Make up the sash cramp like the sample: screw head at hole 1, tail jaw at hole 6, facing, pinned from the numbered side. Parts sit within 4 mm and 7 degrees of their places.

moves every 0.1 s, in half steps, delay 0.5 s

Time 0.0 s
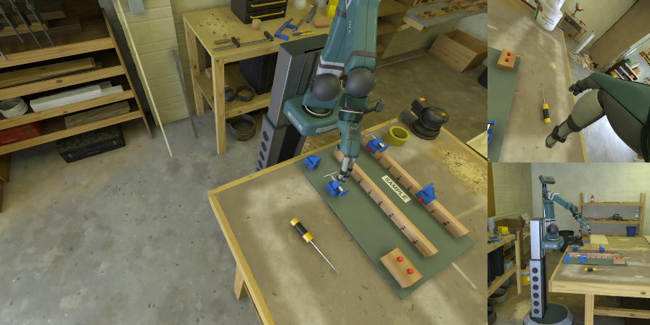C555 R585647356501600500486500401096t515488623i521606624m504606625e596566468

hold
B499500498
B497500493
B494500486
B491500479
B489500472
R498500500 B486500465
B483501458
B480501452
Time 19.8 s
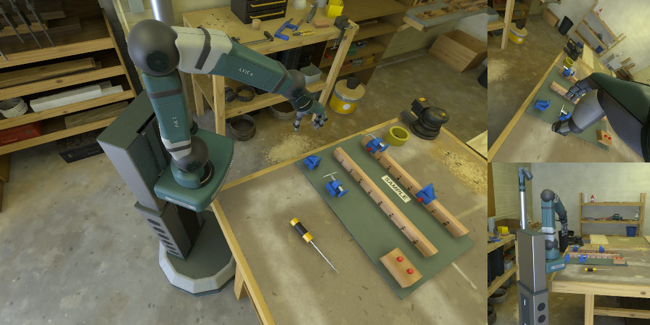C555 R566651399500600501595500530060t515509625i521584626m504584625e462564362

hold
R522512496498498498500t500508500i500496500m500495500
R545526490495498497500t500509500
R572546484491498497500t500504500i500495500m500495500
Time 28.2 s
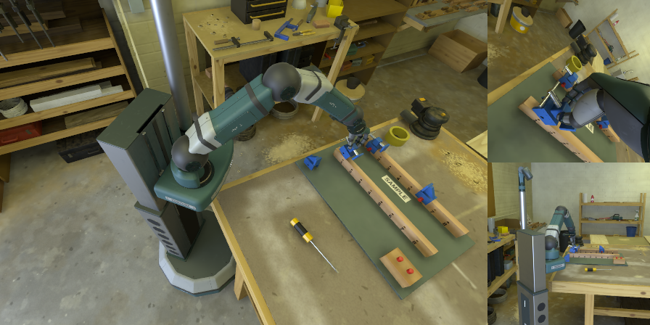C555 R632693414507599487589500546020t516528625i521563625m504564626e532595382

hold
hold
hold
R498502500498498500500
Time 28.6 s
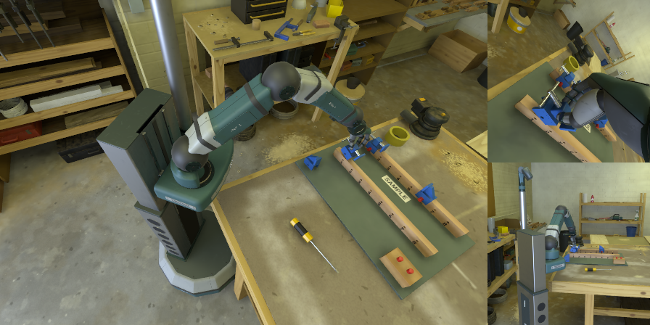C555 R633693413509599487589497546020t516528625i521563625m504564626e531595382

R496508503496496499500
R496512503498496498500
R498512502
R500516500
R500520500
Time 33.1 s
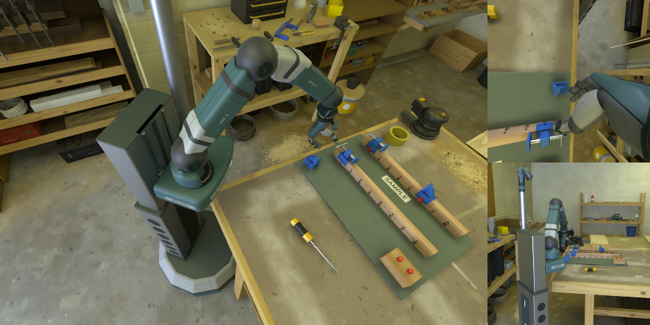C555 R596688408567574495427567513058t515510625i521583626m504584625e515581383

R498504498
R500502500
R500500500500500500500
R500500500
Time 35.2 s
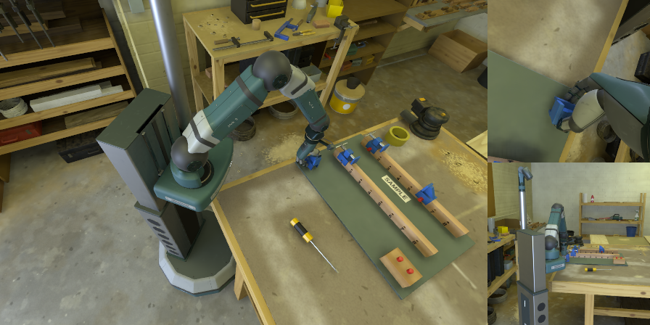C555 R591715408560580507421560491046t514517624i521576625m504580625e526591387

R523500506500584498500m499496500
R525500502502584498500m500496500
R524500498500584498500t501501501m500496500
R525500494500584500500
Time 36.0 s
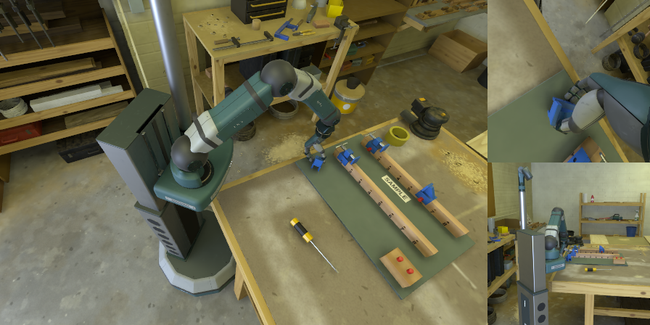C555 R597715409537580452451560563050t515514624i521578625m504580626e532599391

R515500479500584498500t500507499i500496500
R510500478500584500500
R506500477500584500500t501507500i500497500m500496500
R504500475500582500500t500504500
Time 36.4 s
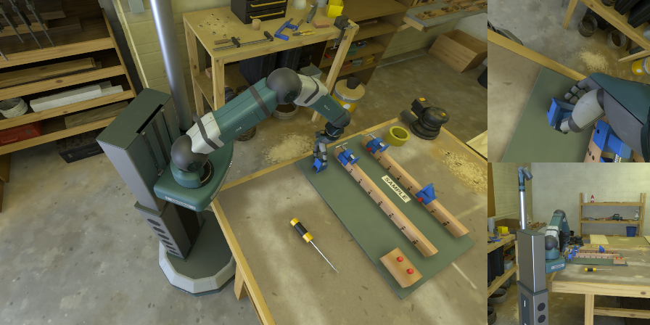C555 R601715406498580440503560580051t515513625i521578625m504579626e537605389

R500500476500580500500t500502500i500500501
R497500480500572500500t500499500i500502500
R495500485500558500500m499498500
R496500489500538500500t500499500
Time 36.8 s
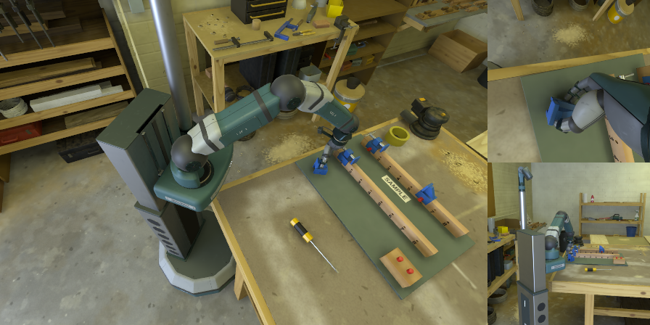C555 R602715402464580452548560564045t515517624i521574625m505579625e539607385

R497500494500522500500m500499500
R500498498t500501500m500499500
R500496500t501500500m501501500
R500496500t500498500i500503500m500504500
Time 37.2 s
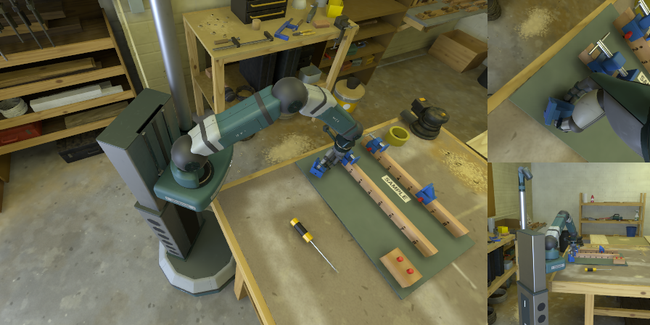C555 R601715399445580476573560532045t515516624i521575625m505578626e539605381

Rt500495500i500505500m500506500
Rt501494500i500508500
Rt501495500
Rt501497500
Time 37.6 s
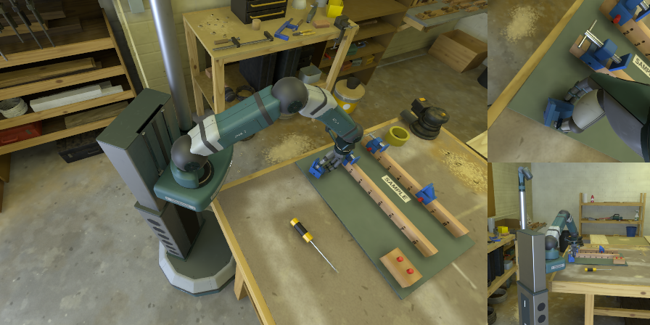C555 R600715398443580482576560524046t514515624i521575625m505578626e539605380

Rt501500500
R498488500501498496500t500501500
R496466501503494491500
R492458501503486483500
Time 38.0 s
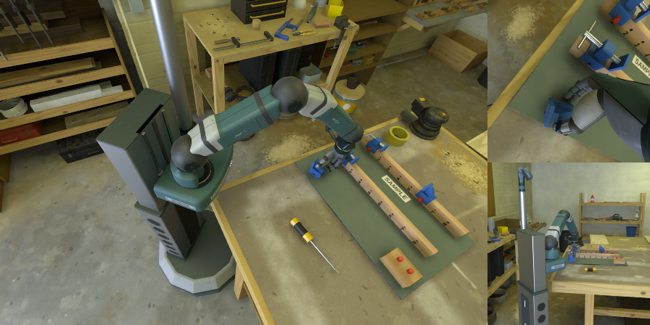C555 R600714399443580482576560524059t515509624i521583625m505584626e539605380

R488470502505476473500
R486488502504470465500t500503500i500497500m499499499
R486502500504470463500t500508500i500495500m499497499
R486510500502470463500t500503500i500498500m500499500
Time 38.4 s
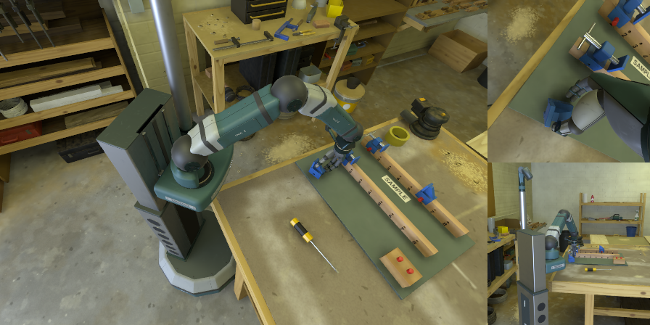C555 R600711399445582481577558526060t515509624i521584625m505584626e537601380

R484516501500470462500t500499500i500501500m500499500
R484518503500472462500
R486520502497472460500
R486524502497474460500
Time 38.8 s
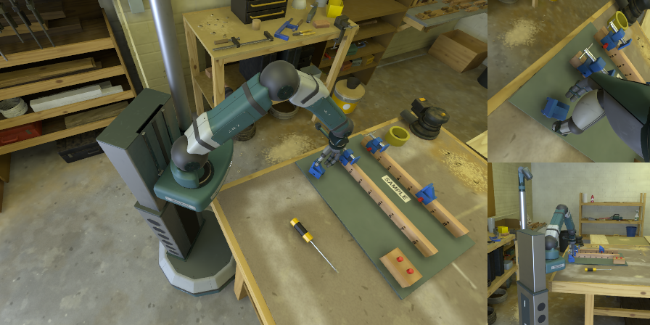C555 R599708399470592475582538543055t515512624i521581625m504583625e528591379

R486528500496476462500
R488526500495480468500
R492520501496486478500
R496512501498494488500t500505500i500495500m500495500
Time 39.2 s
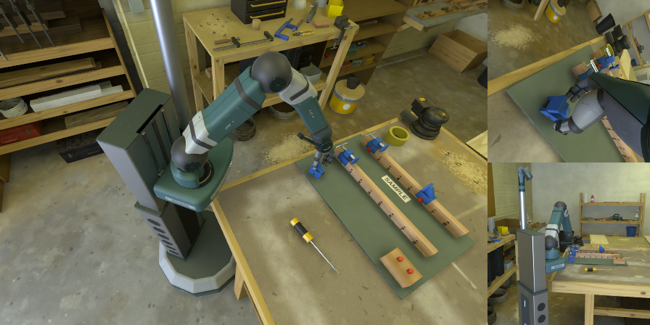C555 R597712399503596472578516560055t515512624i521582625m504582625e524586379

hold
Rt500505500i500495500m500495500
R500500500500500500500t500504500i500495500m500495500
Rt500504500m500496500
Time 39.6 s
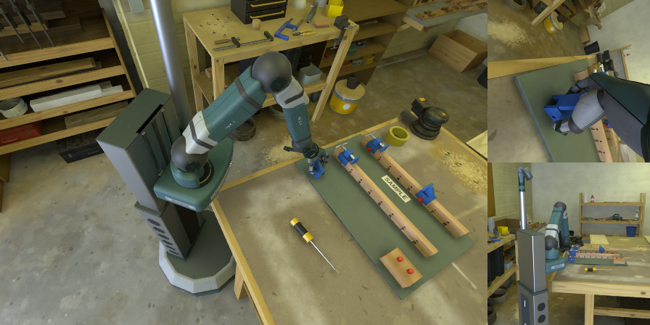C555 R595717399528591471570501571055t515512624i521582625m504582625e525588380

Rt500504500i500496500m500496500
Rt500504500i500496500m500496500
Rt500504500i500501500m500496500
Rt500504500m500501500
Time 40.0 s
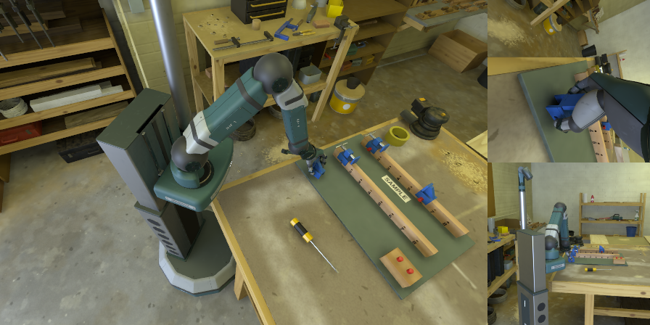C555 R595718399530591471570500572043t515517624i521576625m504575625e526589381

Rt500504499i500497499m500499499
Rt501513497i500490498m500495498
Rt502520494i500485497m500491497
Rt502522494i499485497
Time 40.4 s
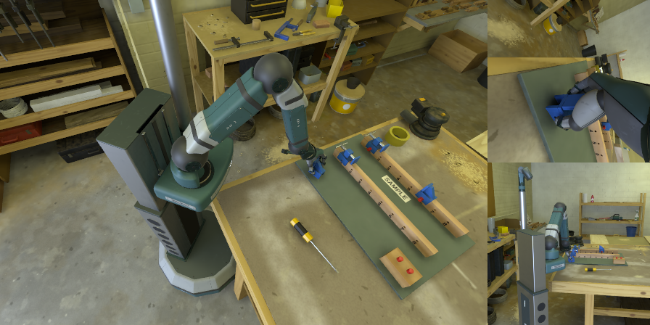C555 R595718399530591471570500572037t515522625i521574625m504572625e526589381

Rm500491498
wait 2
Rm501492498
R504490497
R507472495500502500500
R529458481500506500500
R558452460500512498500
R583458441500514498500
R598464431498516498500
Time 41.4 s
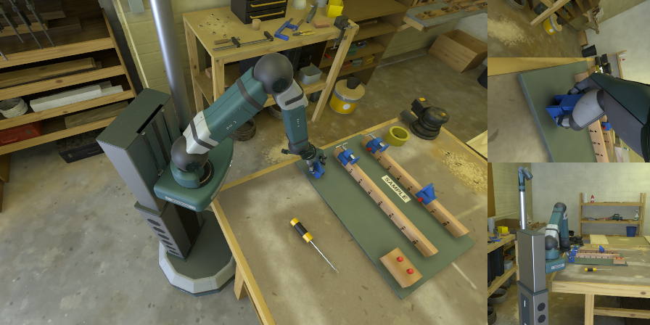C555 R595718399530591471570500572033t515523624i521571625m504571625e526589381

R601470428498516498500
R601474428500516498500t500522494
R601476428500514498500
R601476426498514498500
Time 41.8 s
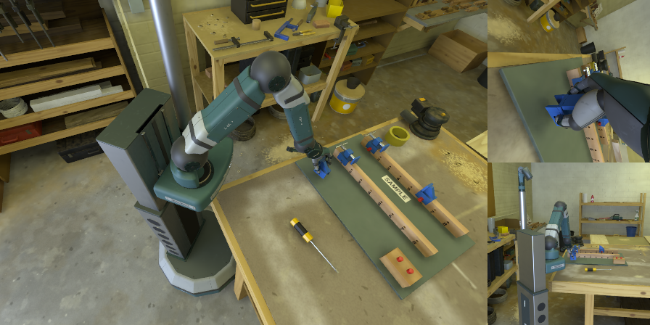C555 R604710393529591469574500568033t516523624i521571625m504571625e525586376

R603476426498512498500
R603478426497512496500
R601482428497510496500
R601484428498510498500
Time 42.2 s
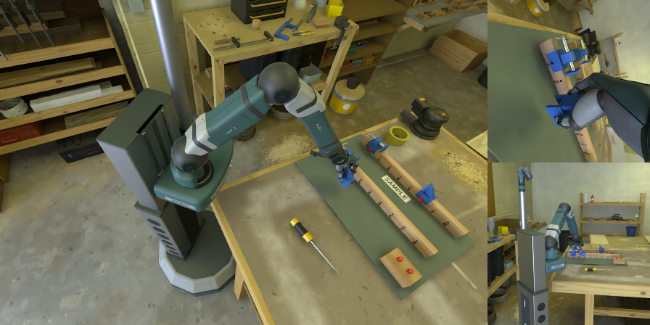C555 R625705379525590465581500559033t516523624i521571625m504571625e531592370

R592492434500508498500
R574504447500506498500
R547512468499504496500
R520514486
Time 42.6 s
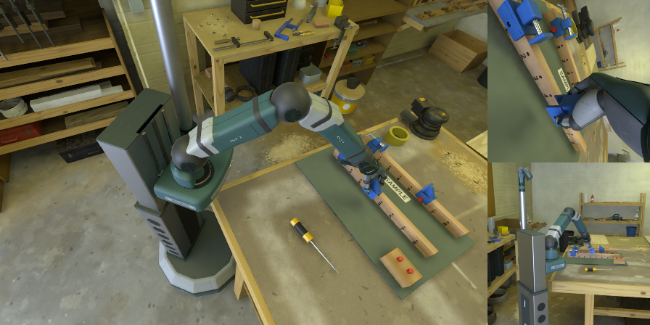C555 R646701363522590462586500551033t516523624i521571625m504571625e540603363

R504512497500500498500
hold
R500502500
R498498500
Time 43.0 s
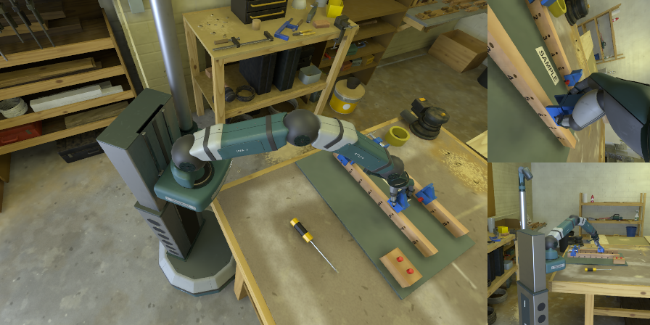C555 R663700351520590460588501547033t516523624i521571625m504571625e547616359

hold
hold
hold
hold
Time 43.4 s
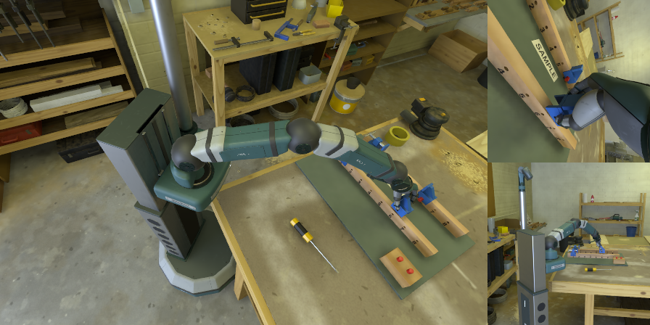C555 R665703349521589460589500546033t516523624i521571625m504571625e549621359

R500500500498496498500t499522494i500486497
R500502498493494497500
R498504498491492497500
R498504498491492495500
R498506500
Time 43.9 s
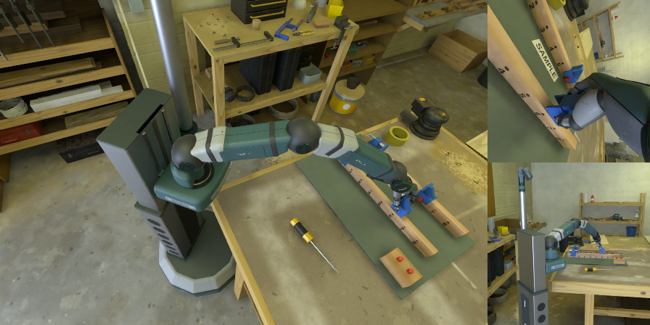C555 R665703349521589460589500546033t516523624i521571625m504571625e549621359

R498510500498498498500
R498514500
R498520500
R500524500
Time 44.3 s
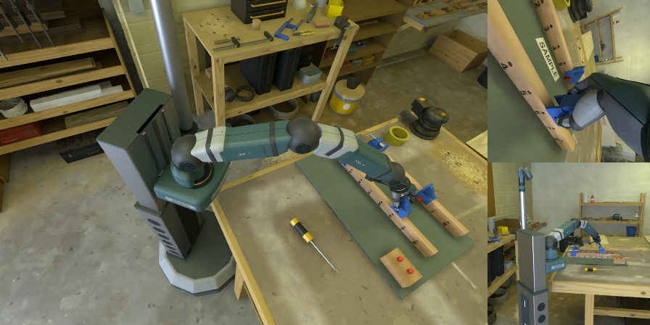C555 R665704349525586456586500551033t514523624i521571625m504571625e549621359

R500528500
R500524500t502522494
R498516500t501517496i500490498m500494498
R498508500t500506499i500496499m500498499
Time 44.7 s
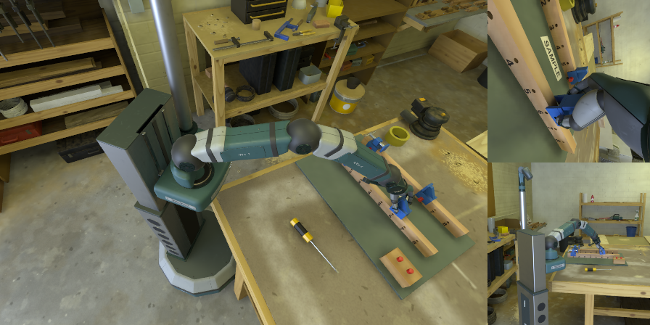C555 R665708349526586456586500551033t515523624i521571625m504571625e549622359

Rt499499500i500501500m500501500
Rt499497500i500503500m500503500
R498502500t499496500i500505500m500505500
Rt500493500i500508500m500507500
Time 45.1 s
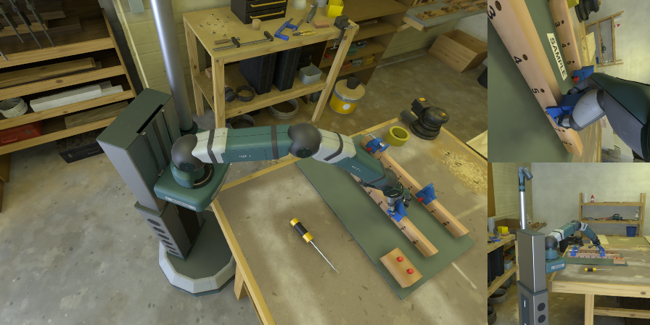C555 R665713349526586456586500551033t515523624i521571625m504571625e550626359

R500502500i500505500m500505500
Rt501497500i500502500
hold
hold
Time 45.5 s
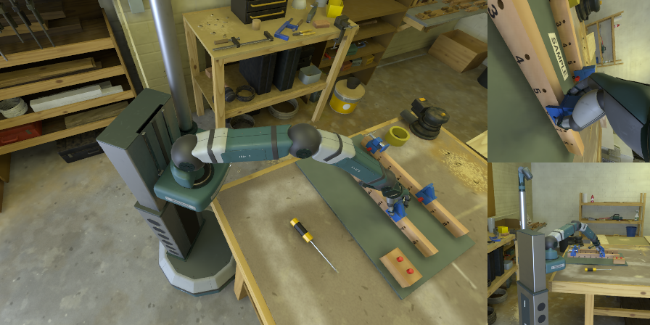C555 R665714349526586456586500551040t515520624i522575625m504574625e550626359

R500480500
R500458500
R496442499
R493438497
R489440494
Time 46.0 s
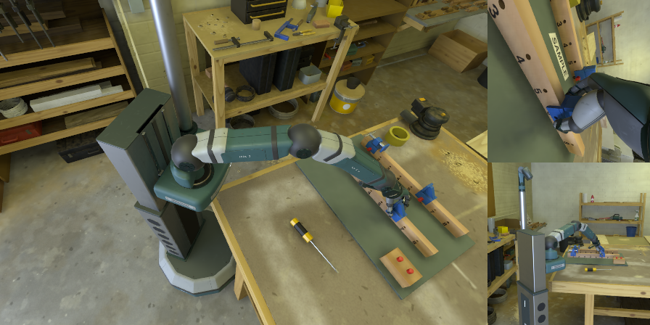C555 R665714349526586456586500551050t515515624i522579625m504579626e550626359

R484446491
R486460492
R493478495500500500500
R498492498
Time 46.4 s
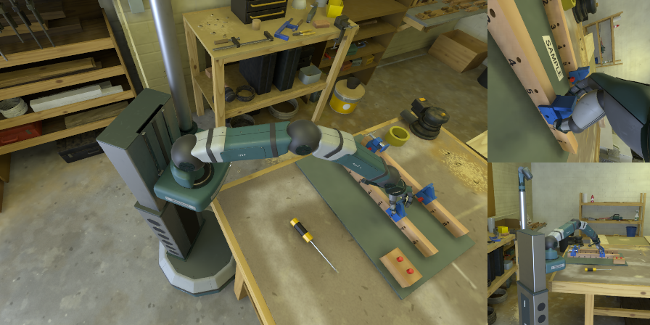C555 R665707349526586456586500551050t515515624i522579625m504579626e549621359

hold
R500496498
hold
hold
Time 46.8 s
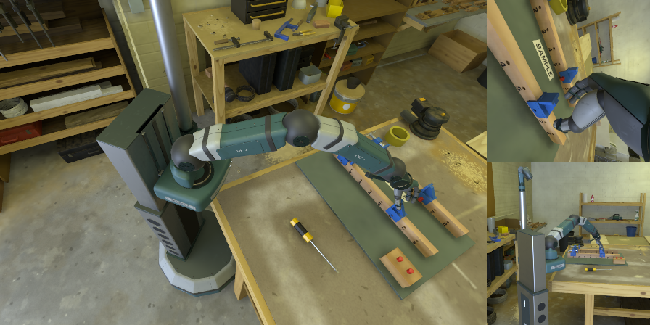C555 R662695347526586455586500551050t515515624i522579625m504579626e545612358

hold
hold
hold
Rt500497501i499504501m500495498
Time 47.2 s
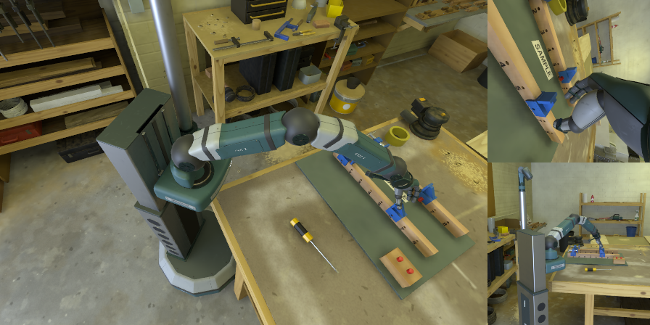C555 R662694347526586455586500551050t515515624i522579625m504579626e545612358

Rt499489501i497512501m500479487
R500500500t500481500i496517500m501467468
Rt500480498i495520497m502473461
Rt501484497i497514497m502487468
Rt500491498i498508498m501499483
R500500500m500499491
Rm500500495
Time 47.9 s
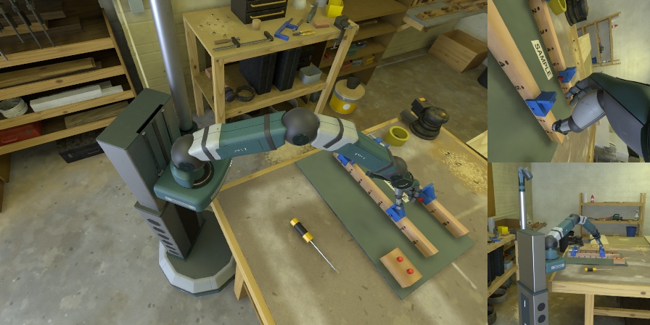C555 R662694347526586455586500551055t515504626i519591627m505556610e545612358

hold
Rm500500499
hold
hold
